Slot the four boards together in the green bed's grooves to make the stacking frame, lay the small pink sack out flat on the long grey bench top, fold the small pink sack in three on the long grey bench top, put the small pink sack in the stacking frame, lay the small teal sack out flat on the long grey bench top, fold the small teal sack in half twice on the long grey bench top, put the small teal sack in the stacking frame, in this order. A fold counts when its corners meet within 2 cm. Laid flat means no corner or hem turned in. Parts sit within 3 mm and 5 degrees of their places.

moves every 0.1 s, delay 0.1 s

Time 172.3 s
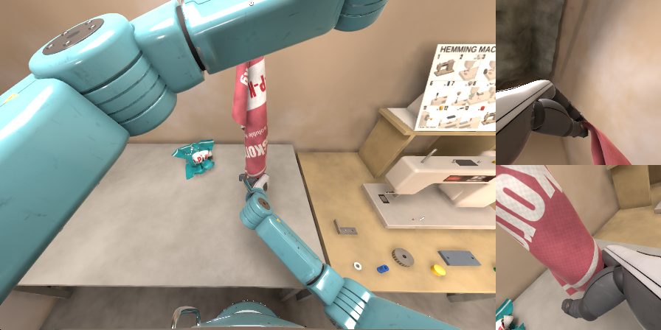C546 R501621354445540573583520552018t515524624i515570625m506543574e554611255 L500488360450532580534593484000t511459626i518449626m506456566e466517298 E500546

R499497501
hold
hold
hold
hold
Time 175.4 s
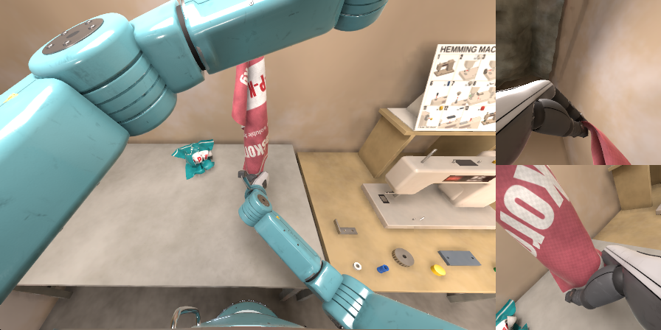C546 R500619355445540573583520552000t515537625i518552626m506543570e554611255 L500488360450532580534593484000t511459626i518449626m506456566e466517298 E500546

Rm500500497
Rm500500497
Rm500500497
Rm500500497
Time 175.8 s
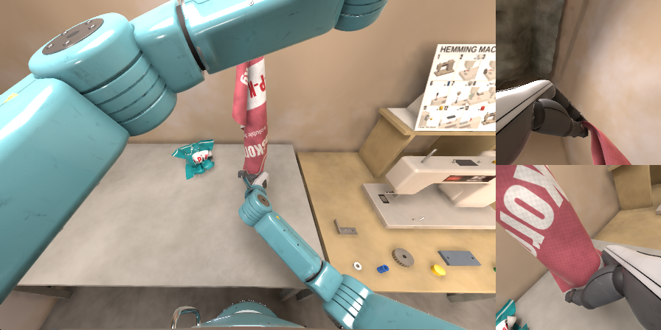C546 R500619355445540573583520552000t515537625i518552626m506543566e554611255 L500488360450532580534593484000t511459626i518449626m506456566e466517298 E500546

Rm500501498
R501499500m500501498 L499500500500501499500
R504494500501498499500 L496504499499503498500
R509489500502496497500m500501499 L492510499497505498500
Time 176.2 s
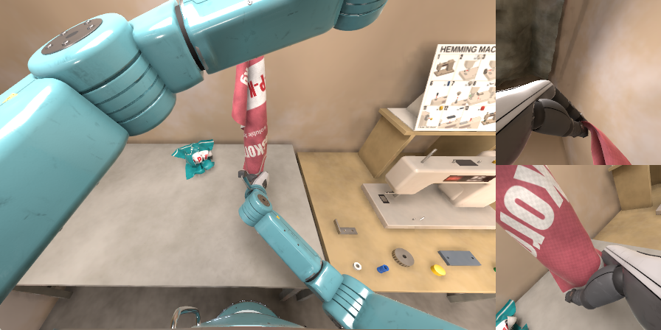C546 R500618355444540573583520553000t515537625i518552626m506544563e554611255 L500488359451533581535592484000t511459626i518449626m506456566e465517298 E500546

R515481500502493494500e527498508 L486518499494509496500t505487497i501510497e474518513
R520473501503490492500e541492517 L481523498492513494500t505486496i501511496m500500499e466527515
R523470501504488490500e545489518 L478526498492514494500t505485496i501512495
R524470500503488490500e538490511 L477526498492514494500t505484495i501514494m500499498
